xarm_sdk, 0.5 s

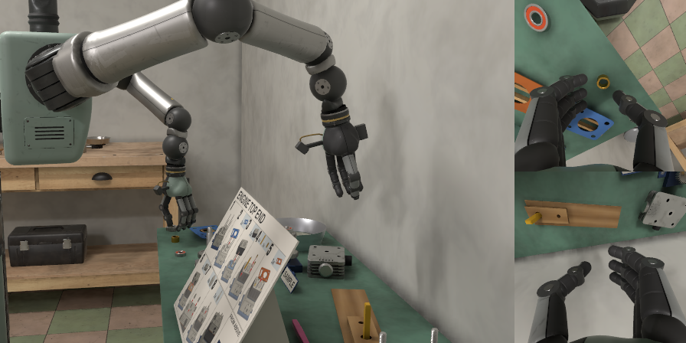R 648 -349 266, 26 -3 -96, 27 96 4, 25, tips 0 -23 145, 23 21 147, 0 20 147, -23 21 147. L 419 262 60, 1 0 -100, -54 84 0, 38, tips 0 28 145, 23 -27 147, 0 -27 147, -23 -27 147. Base. Camera -10 -1405 512, 38 91 -17, 92 -38 1
right.set_servo_cartesian([648.5, -348.9, 266.4, 177.4, 15.2, 163.5])
right.set_gripper_position(171)
right.move_thumb(0.0, -22.8, 144.6)
right.move_index(23.0, 20.6, 146.9)
right.move_middle(0.0, 20.3, 146.9)
right.move_ring(-23.0, 20.9, 146.8)
left.set_servo_cartesian([418.7, 261.9, 60.1, -180.0, 0.4, -147.0])
left.set_gripper_position(255)
left.move_thumb(0.0, 28.1, 144.6)
left.move_index(23.0, -27.2, 146.6)
left.move_middle(0.0, -27.4, 146.7)
left.move_ring(-23.0, -27.1, 146.7)
base.move(0.0, 0.0, 0.0)

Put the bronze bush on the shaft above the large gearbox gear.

right.set_servo_cartesian([648.4, -348.5, 266.5, 177.3, 15.2, 163.5])
right.set_gripper_position(169)
right.move_thumb(0.0, -23.3, 144.4)
right.move_index(23.0, 20.4, 146.9)
right.move_middle(0.0, 20.2, 146.9)
right.move_ring(-23.0, 20.2, 146.9)
left.set_servo_cartesian([417.9, 267.1, 24.8, -179.7, 0.4, -147.1])
left.set_gripper_position(234)
left.move_thumb(0.0, 27.1, 144.7)
left.move_index(23.0, -25.2, 146.5)
left.move_middle(0.0, -25.4, 146.7)
left.move_ring(-23.0, -25.1, 146.7)
